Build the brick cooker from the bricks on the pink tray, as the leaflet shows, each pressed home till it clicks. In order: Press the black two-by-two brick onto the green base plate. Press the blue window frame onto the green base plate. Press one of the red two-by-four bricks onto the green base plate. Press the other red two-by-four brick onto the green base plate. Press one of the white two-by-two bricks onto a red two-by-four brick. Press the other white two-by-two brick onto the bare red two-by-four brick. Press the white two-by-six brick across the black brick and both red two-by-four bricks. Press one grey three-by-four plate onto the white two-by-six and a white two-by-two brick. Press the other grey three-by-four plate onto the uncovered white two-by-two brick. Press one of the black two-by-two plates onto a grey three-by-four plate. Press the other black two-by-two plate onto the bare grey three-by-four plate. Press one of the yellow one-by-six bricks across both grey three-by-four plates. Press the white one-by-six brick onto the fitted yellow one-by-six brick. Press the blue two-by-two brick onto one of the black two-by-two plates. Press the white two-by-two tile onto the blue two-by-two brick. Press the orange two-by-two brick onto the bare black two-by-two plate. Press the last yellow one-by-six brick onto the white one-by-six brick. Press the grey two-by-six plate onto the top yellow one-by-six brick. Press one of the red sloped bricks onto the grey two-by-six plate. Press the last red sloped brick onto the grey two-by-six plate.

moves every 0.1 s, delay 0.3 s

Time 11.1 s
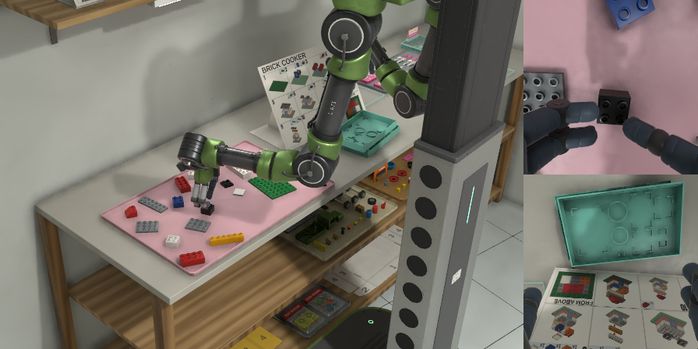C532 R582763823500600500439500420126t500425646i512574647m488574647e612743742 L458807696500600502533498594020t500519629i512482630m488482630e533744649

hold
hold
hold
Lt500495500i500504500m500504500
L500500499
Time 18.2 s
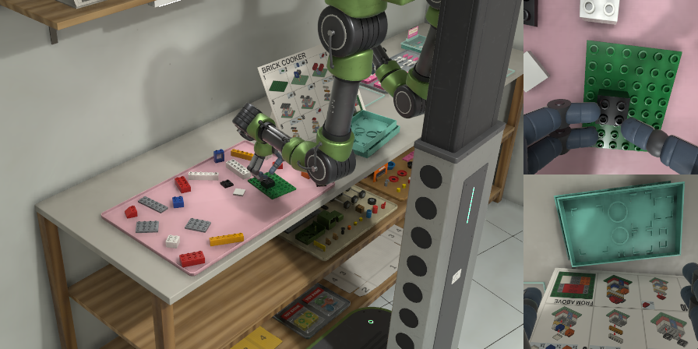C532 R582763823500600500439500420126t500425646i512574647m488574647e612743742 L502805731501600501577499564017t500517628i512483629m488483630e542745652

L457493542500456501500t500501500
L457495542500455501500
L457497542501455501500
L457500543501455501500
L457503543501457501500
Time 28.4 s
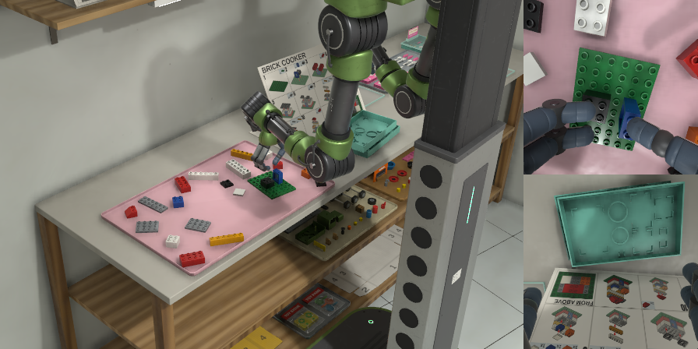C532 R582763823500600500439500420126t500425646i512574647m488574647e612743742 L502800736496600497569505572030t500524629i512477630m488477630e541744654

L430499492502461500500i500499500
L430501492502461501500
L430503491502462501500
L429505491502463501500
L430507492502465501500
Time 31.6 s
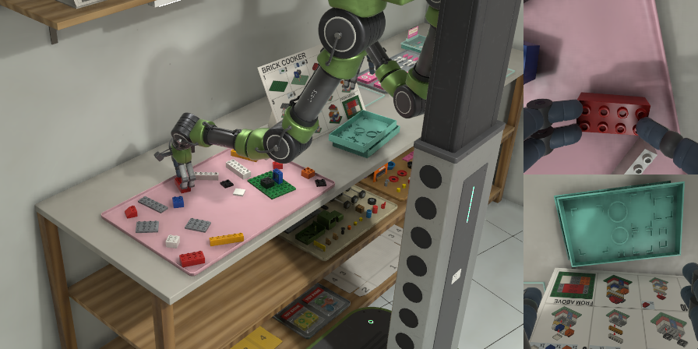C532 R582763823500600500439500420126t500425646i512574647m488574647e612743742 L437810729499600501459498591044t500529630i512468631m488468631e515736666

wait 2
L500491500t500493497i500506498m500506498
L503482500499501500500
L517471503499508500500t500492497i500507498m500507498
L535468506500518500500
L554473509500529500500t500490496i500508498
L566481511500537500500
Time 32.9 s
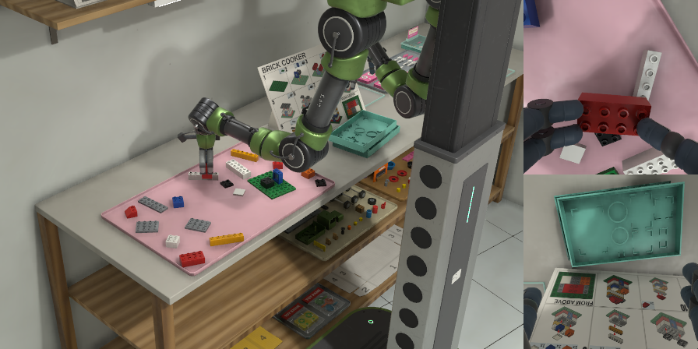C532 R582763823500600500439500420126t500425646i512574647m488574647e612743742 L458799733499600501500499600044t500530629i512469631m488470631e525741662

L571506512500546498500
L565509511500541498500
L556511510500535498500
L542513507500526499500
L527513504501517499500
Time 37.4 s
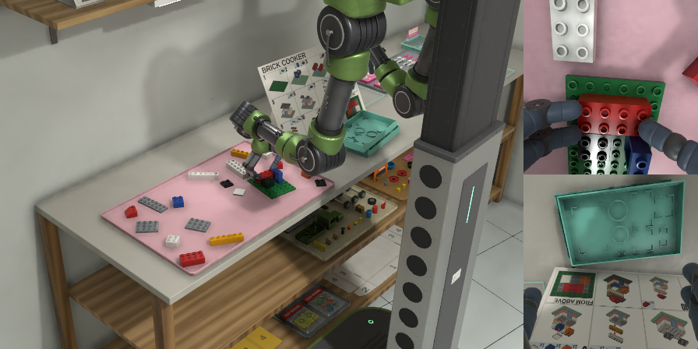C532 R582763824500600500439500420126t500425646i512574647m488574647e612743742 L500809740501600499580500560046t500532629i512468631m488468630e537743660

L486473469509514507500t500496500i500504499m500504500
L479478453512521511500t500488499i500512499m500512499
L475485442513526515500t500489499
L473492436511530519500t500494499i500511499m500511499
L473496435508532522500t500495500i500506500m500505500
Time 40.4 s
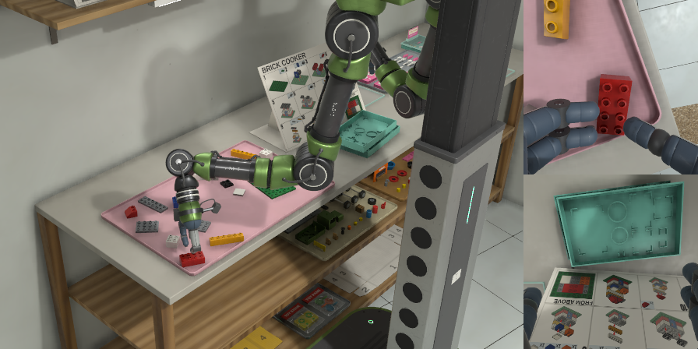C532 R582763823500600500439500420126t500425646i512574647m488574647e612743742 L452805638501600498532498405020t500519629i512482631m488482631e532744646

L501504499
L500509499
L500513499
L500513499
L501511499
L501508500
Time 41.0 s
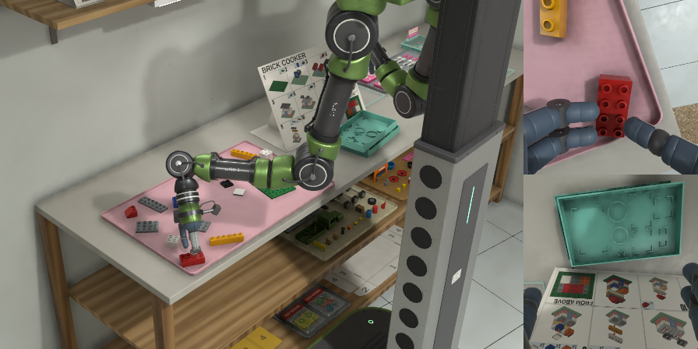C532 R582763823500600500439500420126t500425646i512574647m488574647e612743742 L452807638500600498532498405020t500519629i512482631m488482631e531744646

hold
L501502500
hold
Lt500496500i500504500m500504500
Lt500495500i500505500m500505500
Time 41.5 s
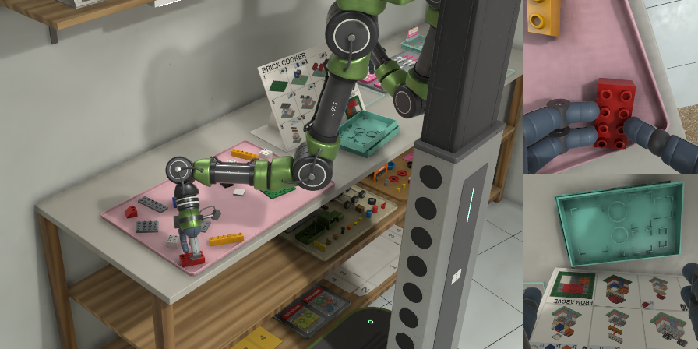C532 R582763823500600500439500420126t500425646i512574647m488574647e612743742 L452811638500600498532498405020t500519629i512482631m488482631e531743646

Lt500498500i500505500m500505500
Lt500498499i500502499m500501499
Lt500496497i500503498m500502498
Li500502498
hold
Li500503499m500503499
Lt500497499i500503499
Lt500496499m500503499
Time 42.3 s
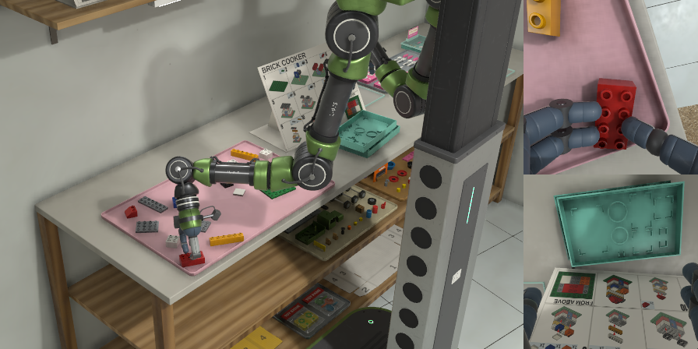C532 R582763823500600500439500420126t500425646i512574647m488574647e612743742 L452811638500600498532498405015t500517629i512484630m488484630e531743646

Lt500495498i500504498
L501498500m500504498
L501491500501501500500
L503483503501503500500
L512478516501513500500
L523478531500524500500
L533482544500535500500
L537486551500541500500t500494497i500505498m500505498
L539490553500545500500t500493497
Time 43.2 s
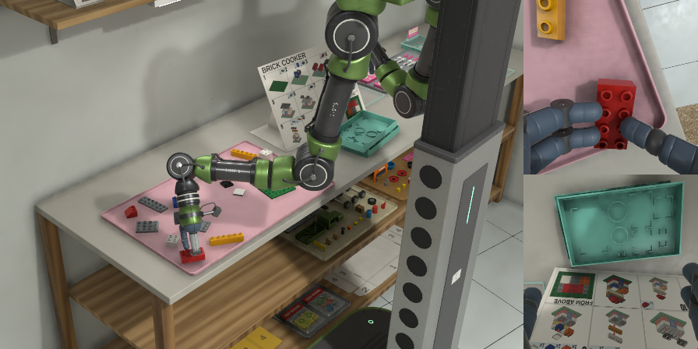C532 R582763823500600500439500420126t500425646i512574647m488574647e612743742 L452807639500600499528499404015t500516629i512485630m488485630e533744646

L538493552500547500500t500492496i500506498m500506498
L538495551501548500500i500506497
L537497550501549500500i500507497m500506497
L536497549501549500500
L535498548501550500500
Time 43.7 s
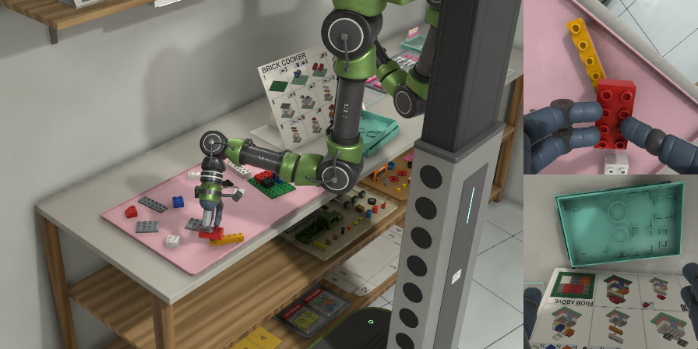C532 R582763823500600500439500420126t500425646i512574647m488574647e612743742 L465802658500600498476498403015t500516629i512485631m488485630e550745643

L535498548501550500500
L535499548501550500500
L535500548501551500500
L535500548501551500500
L534500548501551500500
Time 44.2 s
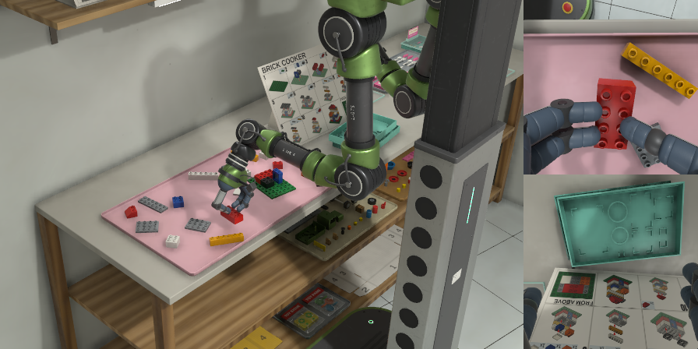C532 R582763823500600500439500420126t500425646i512574647m488574647e612743742 L479801677499600498421498438015t500516629i512485631m488485630e560744634

L535501548501550500500
L535502549501549500500
L536503551501549500500
L537504552501548500500
L537505552501547499500
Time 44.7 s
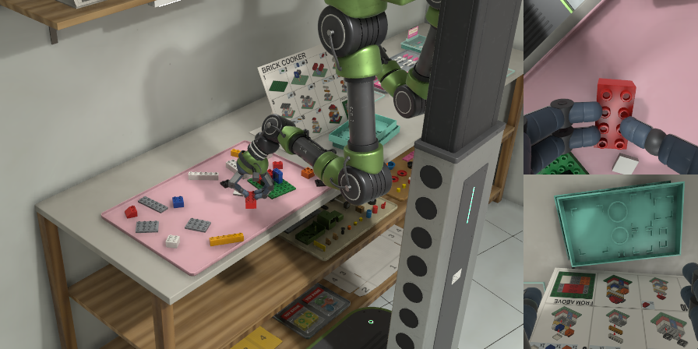C532 R582763823500600500439500420126t500425646i512574647m488574647e612743742 L492801696498600499400498502015t500516629i512485631m488485630e561742626

L534507549501542499500
L530509543501536499500
L523510532502526499500
L516509522502518500500
L509507512
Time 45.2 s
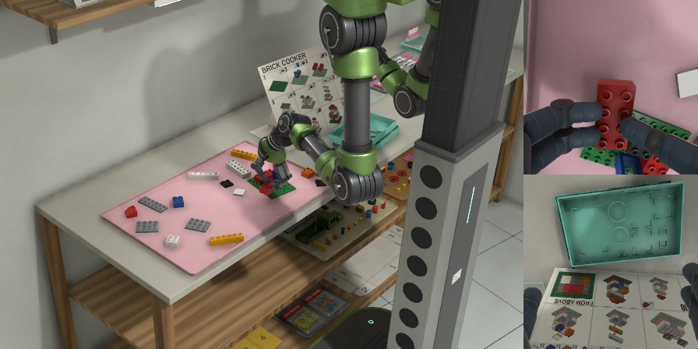C532 R582763823500600500439500420126t500425646i512574647m488574647e612743742 L506802716497600500421498561015t500516629i512485631m488485630e556743626

hold
hold
hold
hold
L499503501500501499500
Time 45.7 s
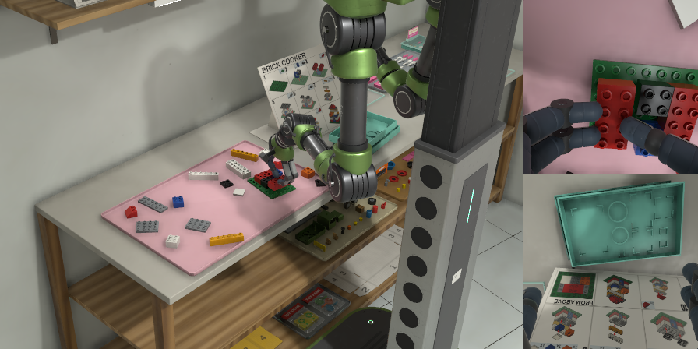C532 R582763823500600500439500420126t500425646i512574647m488574647e612743742 L512806725498600502439497579015t500516629i512485631m488485630e554744629

L498506503
L497507503
L498507503
hold
hold
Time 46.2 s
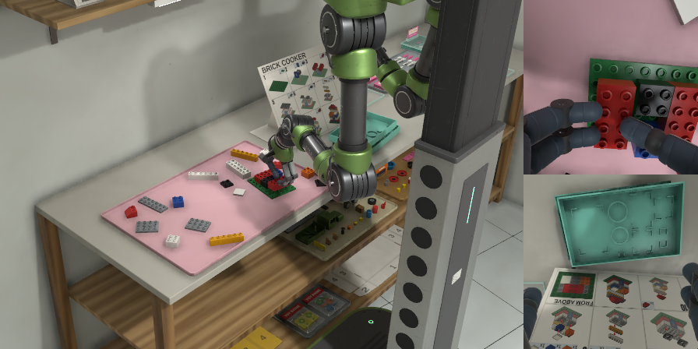C532 R582763823500600500439500420126t500425646i512574647m488574647e612743742 L512807726498600502440497580015t500516629i512485631m488485630e553744630

L501501500
L501501501
L499501501
L498501501
L498500499
L499500497
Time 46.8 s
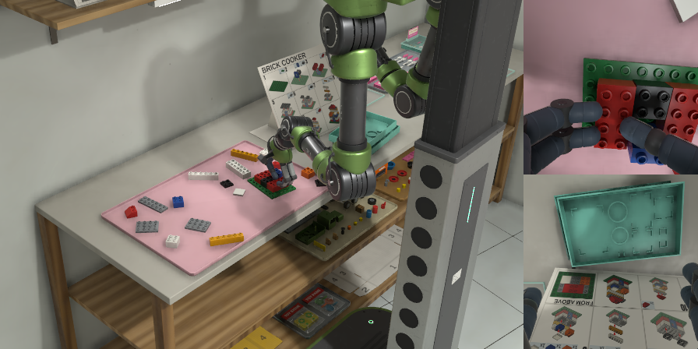C532 R582763823500600500439500420126t500425646i512574647m488574647e612743742 L511808727499600502440497580015t500516629i512485631m488485630e553744631

L500501497
L501502498
L501504499
L501507499
L502509498
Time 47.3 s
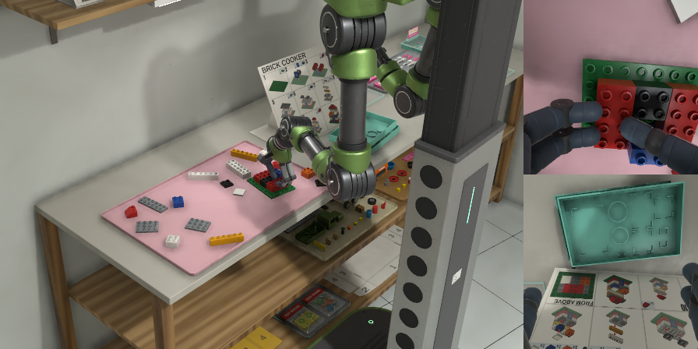C532 R582763823500600500439500420126t500425646i512574647m488574647e612743742 L511808727499600502440497580015t500516629i512485631m488485630e553744632

L502512498
L502515498
L502517497
L502516497
L502517497
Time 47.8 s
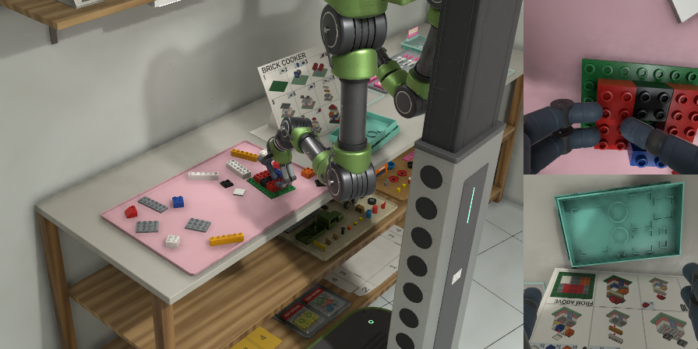C532 R582763823500600500439500420126t500425646i512574647m488574647e612743742 L511809727498600503440497580015t500517629i512485630m488485629e553744632

L502517497
hold
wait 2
L502507497t500496499i500504500m500504500
L501498498t500500501i500501500m500501500
L501496499t500501500i500499500m500499500
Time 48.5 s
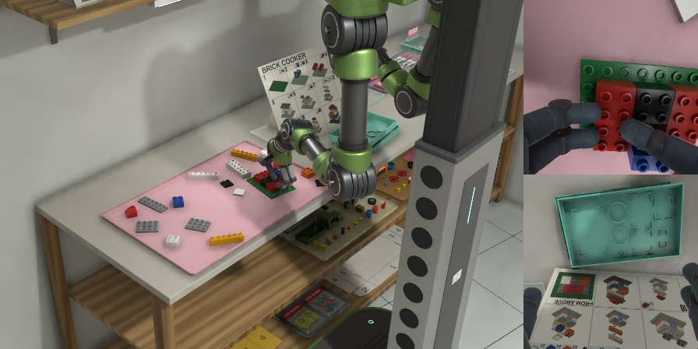C532 R582762823500600500439500420126t500425646i512574647m488574647e612743742 L511810727498600504440496580015t500516627i512484629m488484629e553744632

L501496499i500499500m500499500
L501495499
L501493499
L501486499t500501501i500499501m500499501
L500480504t500502502i500498501m500498501
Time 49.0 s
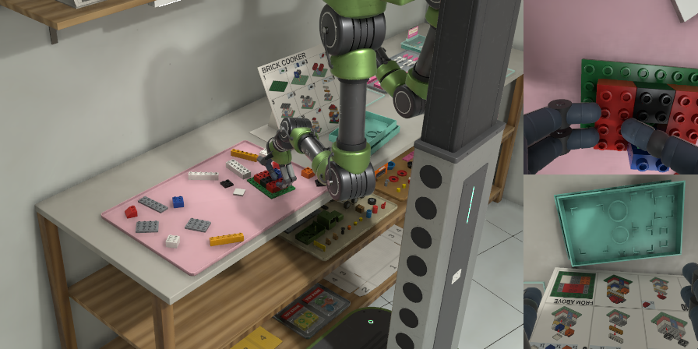C532 R582763824500600500439500420126t500425646i512574647m488574647e612743743 L511810727499600502440498580017t500517627i512484629m488484629e553744632

L496475523500497500500
L492475546500495500500t500504502i500496501m500496501
L488481568500492500500i500497501
L486488580500490500500
L485496585500488500500
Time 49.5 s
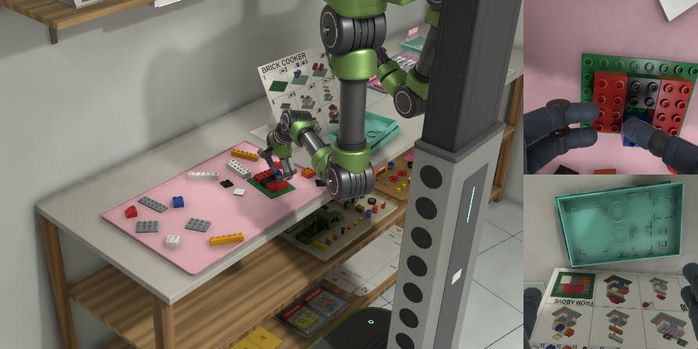C532 R582762823500600500439500420126t500425646i512574647m488574647e612743742 L510803730499600502439497579020t500519629i512482630m488482630e552744633

L485501585500487500500t500498500i500502500m500502500
L487507577500489500500t500497499m500501500
L489510566500491500500t500498500m500502500
L493513547500494500500t500497499i500502500m500502500
L496512529501496500500t500500501i500501500
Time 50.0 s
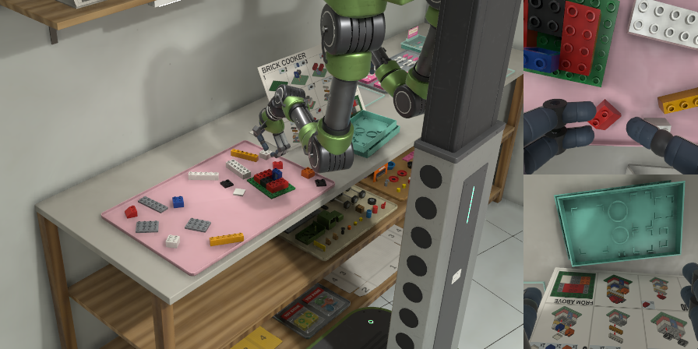C532 R582763823500600500439500420126t500425646i512574647m488574647e612743742 L504801761499600501428498569024t500521629i512480630m488480630e543743662

L498509514501497500500
hold
hold
hold
hold
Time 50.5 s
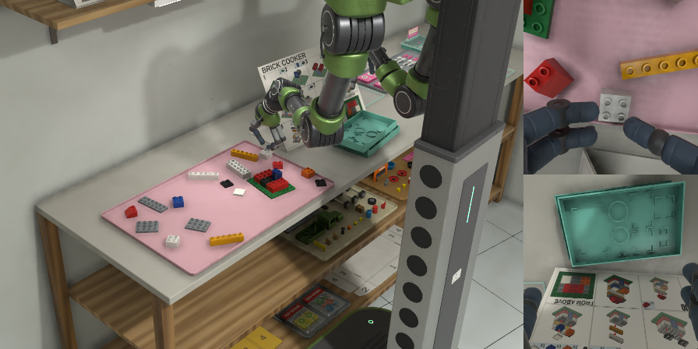C532 R582763823500600500439500420126t500425646i512574647m488574647e612743742 L502805777499600501423499564020t500519630i512482630m488482630e538736682

hold
R500499499
L499500498
hold
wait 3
L500504499500502500500
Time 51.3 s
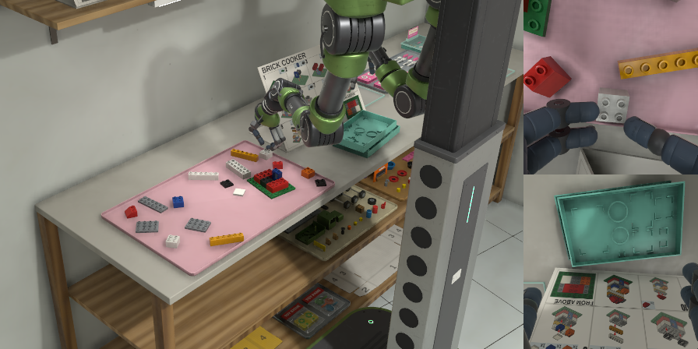C532 R582763823500600500439500420126t500425646i512574647m488574647e612743742 L502806777499600501423498563020t500519630i512482630m488482630e538736683

L500508500
L500512500500502501500
L501512500
L501511499
L501508499
hold
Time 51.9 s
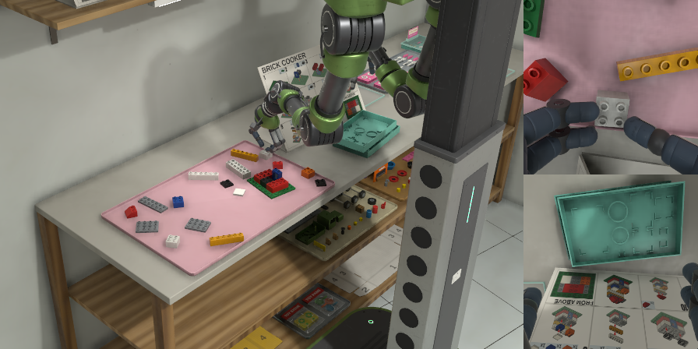C532 R582763823500600500439500420126t500425646i512574647m488574647e612743742 L502808778499600501424498565020t500519630i512482630m488482630e538736683

hold
hold
hold
Lt500494499i500505500m500504500
hold
Lm500504500
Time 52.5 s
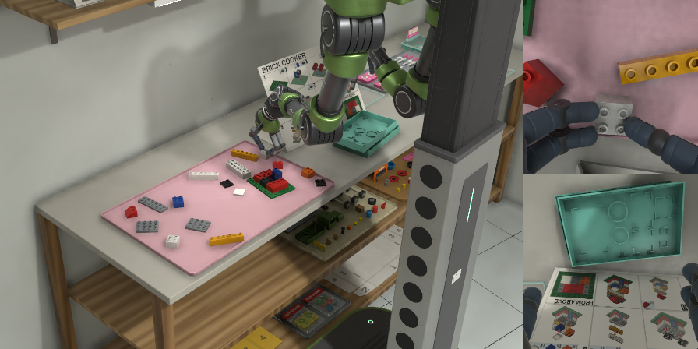C532 R582763823500600500439500420126t500425646i512574647m488574647e612743742 L502811778498600501424498565020t500519630i512482630m488482630e538735684

Lt500497498i500502499m500501499
Lt500494496i500504498m500503498
Lt500491494i500506497m500506497
Li500506497m500506497
Lt500490494i500507497m500507497
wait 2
Lt500495497i500504498m500503498
Lt500501500i500501500m500501500
L500498499t500502500i500498500m500498500
L500496499
L500492499t500501500i500498500m500499500
L500487499
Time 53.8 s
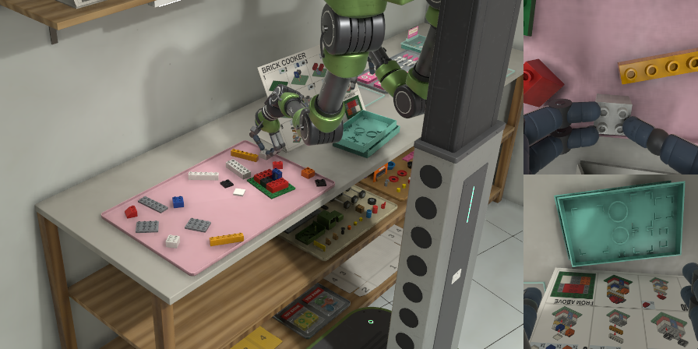C532 R582763823500600500439500420126t500425646i512574647m488574647e612743742 L502811778498600501424498565018t500519630i512483631m488483630e538735684

L500485499
L500486498t500499499
L500490498
hold
L500496499
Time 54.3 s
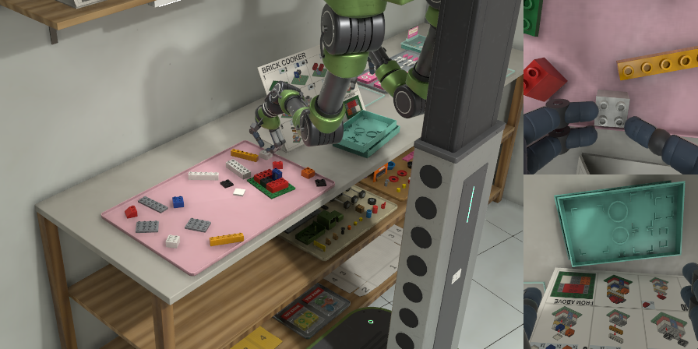C532 R582763823500600500439500420126t500425646i512574647m488574647e612743742 L502807778498600501424498565021t500520630i512482631m488482631e538736683

hold
hold
L500499499
hold
L500502499
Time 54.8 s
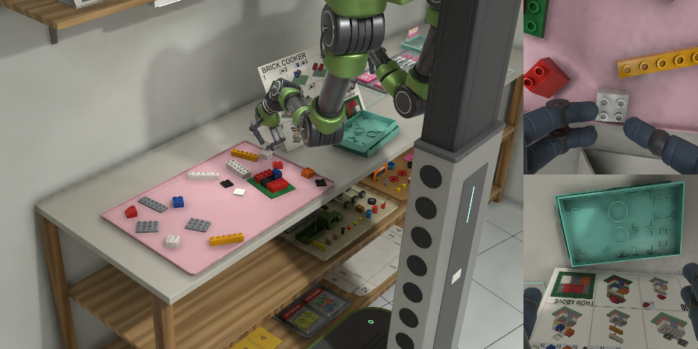C532 R582763823500600500439500420126t500425646i512574647m488574647e612743742 L502805778498600501424498565020t500519629i512482631m488482631e538736683

L500507499500501499500
L501511499
L501513499
L501512499
L500509498
L500506499
hold
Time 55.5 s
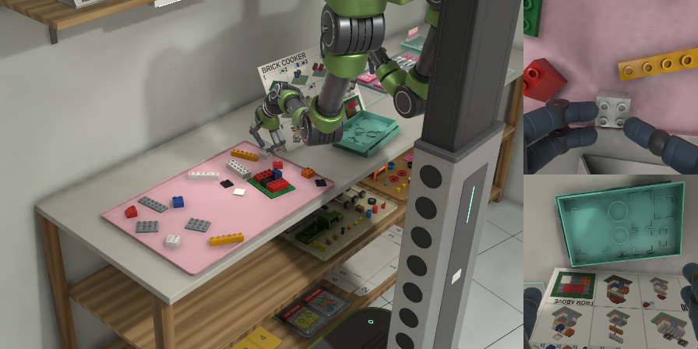C532 R582763823500600500439500420126t500425646i512574647m488574647e612743742 L502809778499600501424499566020t500519629i512482631m488482631e538736683

hold
hold
hold
Lt500495500i500505500m500505500
hold
Lt500498500i500505500m500505500
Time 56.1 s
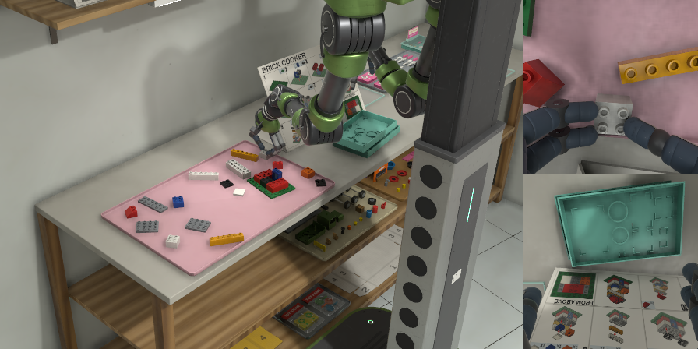C532 R582763823500600500439500420126t500425646i512574647m488574647e612743742 L502811778499600501425499566020t500519629i512482631m488482631e538735684

L500500498t500497498i500502498m500502498
Lt500496497m500503498
Lm500502498
Lt500496498i500503499m500503499
hold
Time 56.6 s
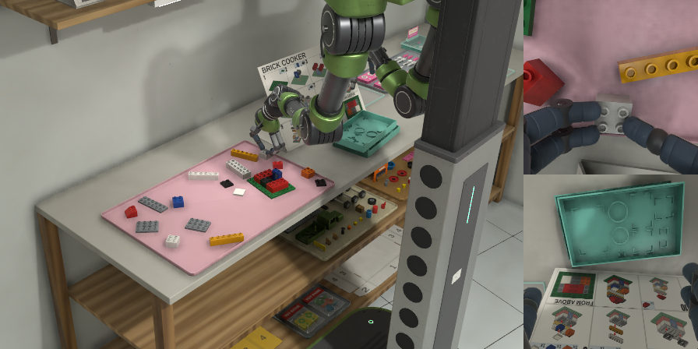C532 R582763823500600500439500420126t500425646i512574647m488574647e612743742 L502811778499600501425498566016t500518630i512484631m488484631e538735684

Lt500495498m500504498
Li500504499
Lt500494497m500505498
Li500504498
hold
L500495499i500505498
L500487499
L503477490501501500500
L507469473501503500500t500493497
L512467454500506500500
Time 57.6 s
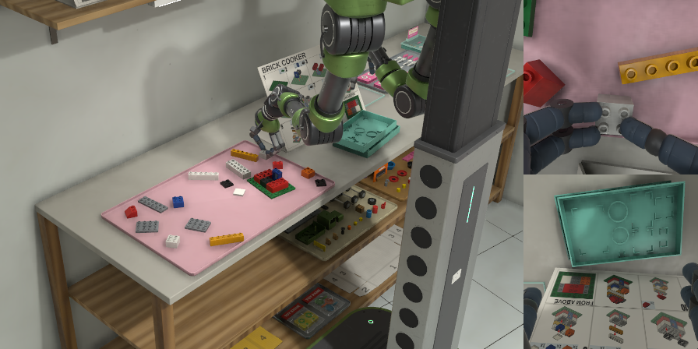C532 R582763823500600500439500420126t500425646i512574647m488574647e612743742 L502810778499600501425499566015t500516629i512485630m488485631e538735684

L516468438500508500500t500493496m500506497
L518473429500509500500t500492496i500506497
L519477425500509499500m500507497
L520483423499509499500
L520487423499509500500
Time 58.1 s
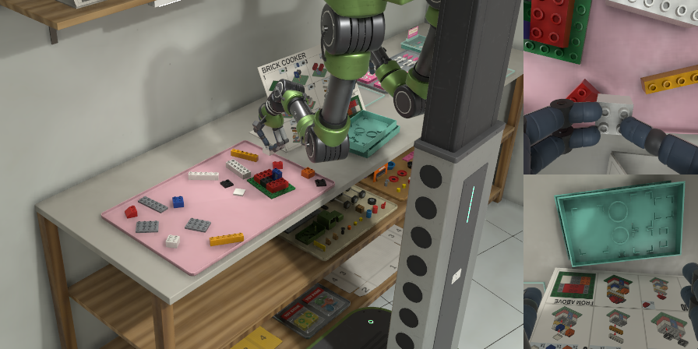C532 R582763823500600500439500420126t500425646i512574647m488574647e612743742 L505799764499600502429498570015t500516629i512485630m488485631e541741671

L518497429499507500500
L515509442499506500500
L510518460
L506521478
L503517490
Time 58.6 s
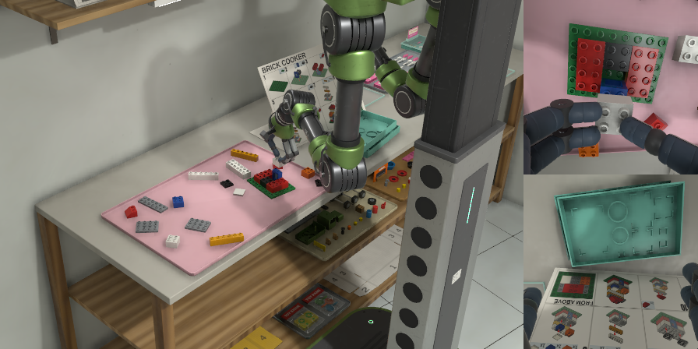C532 R582763823500600500439500420126t500425646i512574647m488574647e612743742 L513794736499600502437498578015t500516629i512485630m488485631e549745641

hold
hold
hold
hold
hold
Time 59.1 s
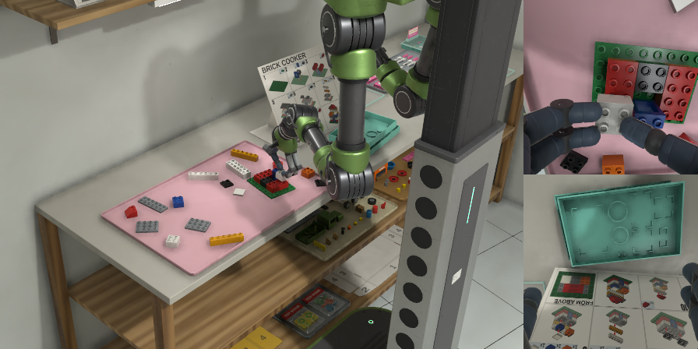C532 R582763823500600500439500420126t500425646i512574647m488574647e612743742 L515801728499600501439499579015t500516629i512485630m488485631e552744632

hold
L500500500
L501500500
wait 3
L499503501501500500500
L498506502502500501500
L497507502
L498506502
L499504501
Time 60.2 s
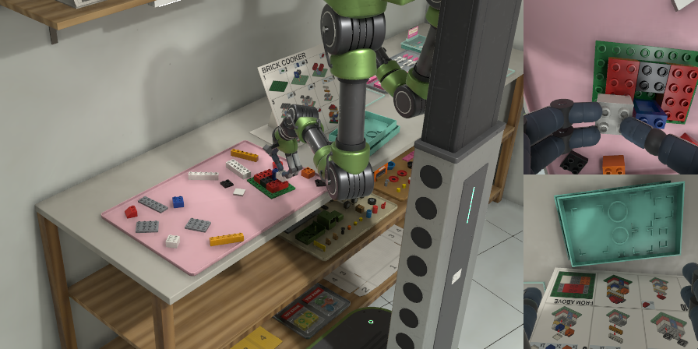C532 R582763823500600500439500420126t500425646i512574647m488574647e612743742 L515801729499600501439499579015t500516629i512485630m488485631e552744632

L500502500
L501501500
L501500501
L500500501
L498500501
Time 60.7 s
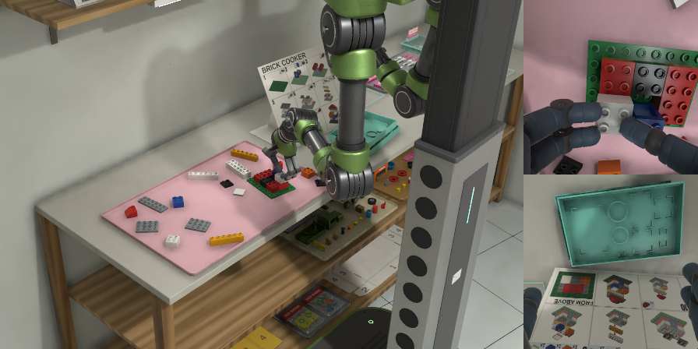C532 R582763823500600500439500420126t500425646i512574647m488574647e612743742 L514803730498600502439497579015t500516629i512485630m488485631e552744632

L498500499
L498500498
L500500498
L501501498
L502503499
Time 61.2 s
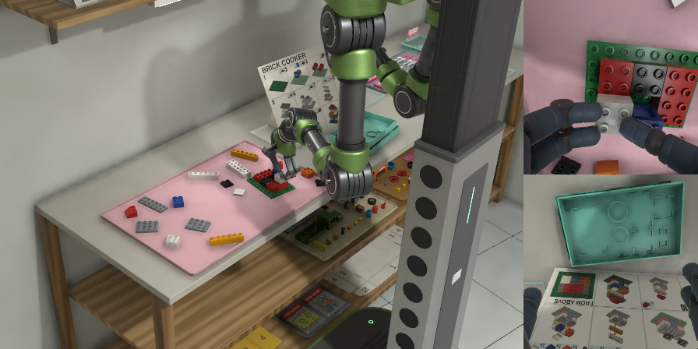C532 R582763823500600500439500420126t500425646i512574647m488574647e612743742 L514804730499600502439497579015t500516629i512485630m488485631e552744633

L502505499
L501508498
L501510498
L501510498
L501510498
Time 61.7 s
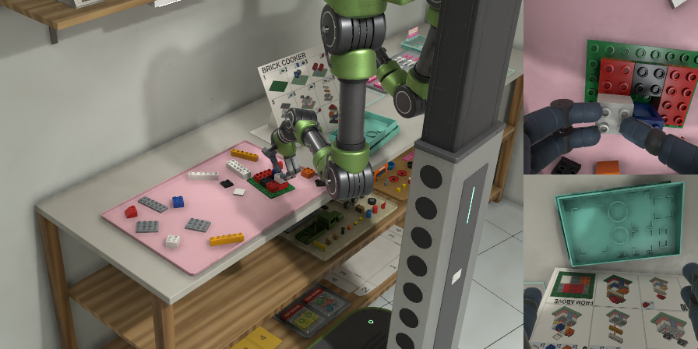C532 R582763823500600500439500420126t500425646i512574647m488574647e612743742 L514804730498600503439497579015t500516629i512485630m488485631e552744632

hold
hold
hold
L501504498t500494497i500505499m500505498
L501499498t500498500i500502500m500502500
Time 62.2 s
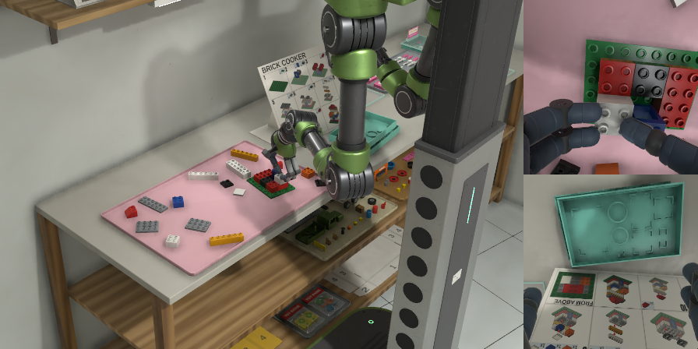C532 R582763823500600500439500420126t500425646i512574647m488574647e612743742 L514805730498600503439496579015t500516628i512484629m488484630e552744632

L501498499t500501500i500499500m500499500
L501498499t500501500
L501496499
L501494499
L500487499m500499500
L498482497502497501500t500501501i500499501
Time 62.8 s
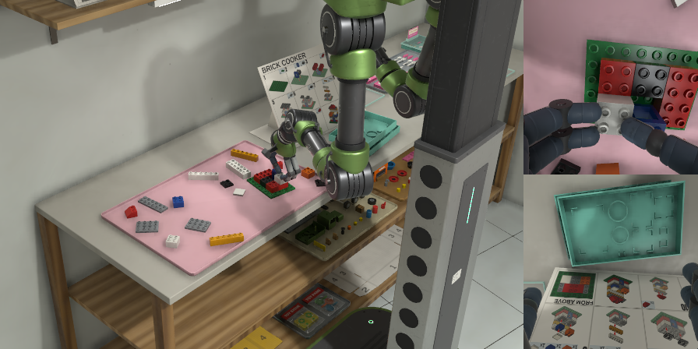C532 R582763823500600500439500420126t500425646i512574647m488574647e612743743 L514805730499600502439497579016t500517628i512484629m488484630e552744632

L491480491504485501500
L484482483506471501500m500499500
L477487476507458501500t500501501
L474491472509451501500i500499500
L472494472510448500500
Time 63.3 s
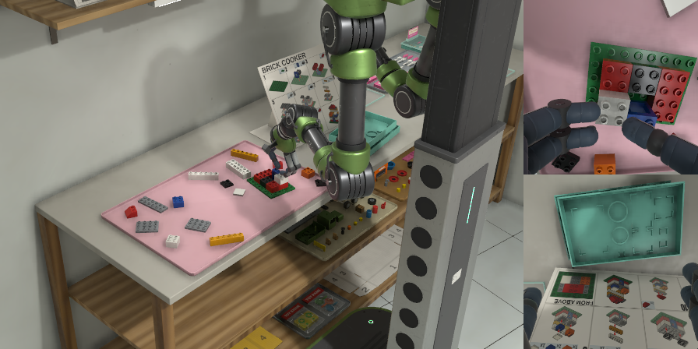C532 R582763823500600500439500420126t500425646i512574647m488574647e612743742 L513799729498600505433495574018t500518629i512483630m488483630e552744631

L472496472511447500500
L472498473511447499500
L473498473511447499500
L474499474511447499500
L475499474512447498500
